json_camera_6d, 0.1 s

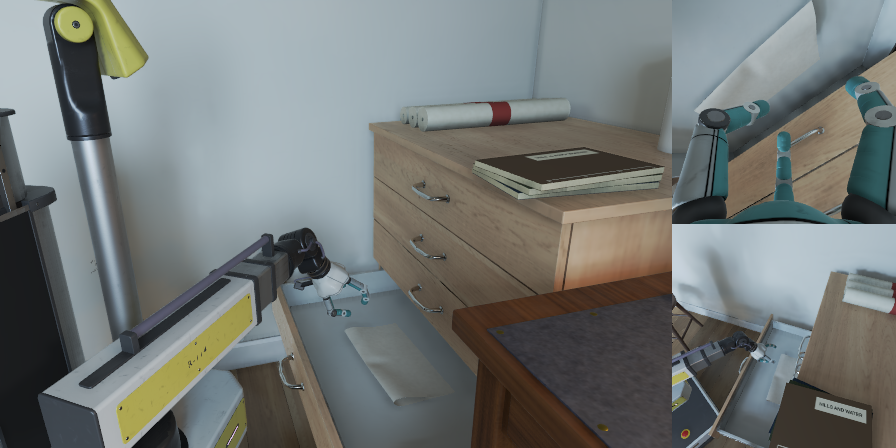R 42 201 1288, 52 62 58, 53 -77 35, 76, tips 0 -27 146, 69 40 145, -27 15 146. Camera 1100, -2 -94 -35
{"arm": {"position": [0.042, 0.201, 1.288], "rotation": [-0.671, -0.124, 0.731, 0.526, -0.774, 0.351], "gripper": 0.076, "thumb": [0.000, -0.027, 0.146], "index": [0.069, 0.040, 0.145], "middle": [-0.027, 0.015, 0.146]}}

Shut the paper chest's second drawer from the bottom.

{"arm": {"position": [-0.002, 0.197, 1.296], "rotation": [-0.599, -0.168, 0.783, 0.583, -0.762, 0.282], "gripper": 0.055, "thumb": [0.000, -0.016, 0.146], "index": [0.056, 0.033, 0.146], "middle": [-0.018, 0.010, 0.146]}}
